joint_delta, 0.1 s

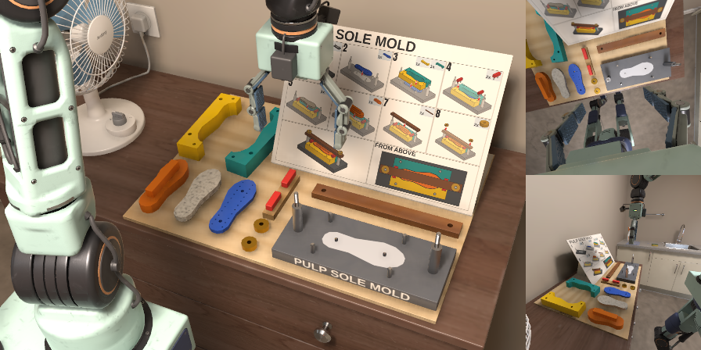R joints -17 7 -43 108 5 67 -27, 400 -153 277, 0 0 -100, 0 -100 0, 122. Torso joints 412. Base. Camera -317 -475 896, 65 36 -67, 42 -90 -8

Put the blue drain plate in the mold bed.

R475497519542498459547466
